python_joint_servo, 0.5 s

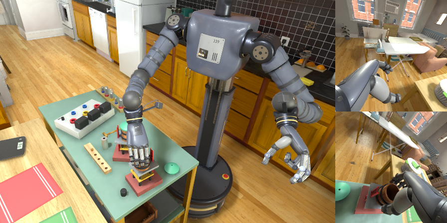R joints 46 9 -43 75 46 -68 -15, 606 20 903, 0 1 -100, 59 81 1, 70, tips 15 5 125, 21 90 126, 4 90 125, -13 86 122, -28 88 109. L joints -7 48 16 128 14 -81 107, 499 461 1056, 71 -15 -68, -21 -98 0, 69, tips 15 -5 125, 23 -89 125, 6 -89 126, -10 -40 66, -21 -39 60. Torso joints 754. Base. Camera 1061 444 1547, -67 -47 -57, -60 80 6
right.servo_j([0.797, 0.151, -0.759, 1.307, 0.798, -1.192, -0.255])
right.gripper.move(0.070)
right.move_thumb(0.015, 0.005, 0.125)
right.move_index(0.021, 0.090, 0.126)
right.move_middle(0.004, 0.090, 0.125)
right.move_ring(-0.013, 0.086, 0.122)
right.move_little(-0.028, 0.088, 0.109)
left.servo_j([-0.116, 0.846, 0.282, 2.239, 0.253, -1.417, 1.876])
left.gripper.move(0.069)
left.move_thumb(0.015, -0.005, 0.125)
left.move_index(0.023, -0.089, 0.125)
left.move_middle(0.006, -0.089, 0.126)
left.move_ring(-0.010, -0.040, 0.066)
left.move_little(-0.021, -0.039, 0.060)
torso.move(0.754)
base.move(0.000, 0.000, 0.000)

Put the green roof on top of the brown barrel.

right.servo_j([0.806, 0.153, -0.755, 1.320, 0.801, -1.208, -0.245])
right.gripper.move(0.077)
right.move_thumb(0.015, 0.001, 0.125)
right.move_index(0.021, 0.093, 0.126)
right.move_middle(0.004, 0.093, 0.125)
right.move_ring(-0.013, 0.093, 0.122)
right.move_little(-0.028, 0.095, 0.107)
left.gripper.move(0.070)
